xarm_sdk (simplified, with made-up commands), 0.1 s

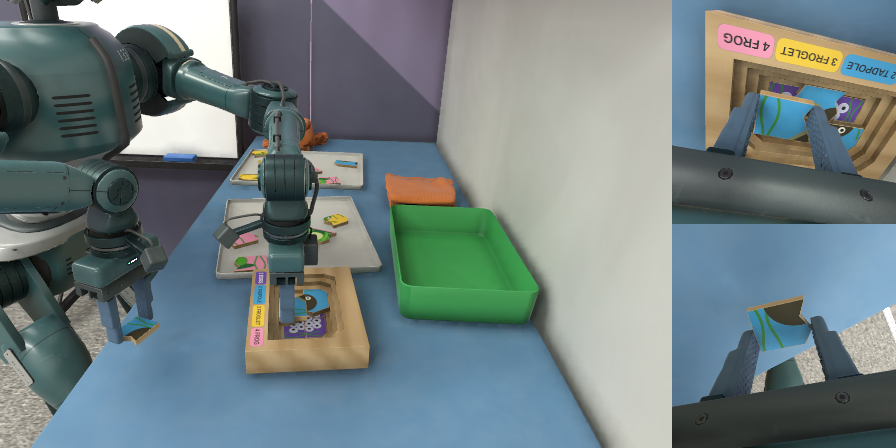R 320 -199 68, 0 0 -100, 0 -100 0, 48. L 505 -69 73, -3 6 -100, -47 88 7, 45. Base. Camera 804 -631 498, -34 85 -42, 92 38 3
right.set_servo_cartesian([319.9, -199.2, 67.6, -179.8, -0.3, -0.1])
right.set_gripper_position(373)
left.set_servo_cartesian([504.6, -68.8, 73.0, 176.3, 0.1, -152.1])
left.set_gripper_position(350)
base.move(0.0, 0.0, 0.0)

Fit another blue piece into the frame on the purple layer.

right.set_servo_cartesian([319.9, -198.8, 67.8, -179.9, -0.3, -0.1])
right.set_gripper_position(306)
left.set_servo_cartesian([504.6, -68.4, 73.2, 176.4, 0.1, -152.1])
left.set_gripper_position(283)
base.move(-0.3, 0.5, 0.1)
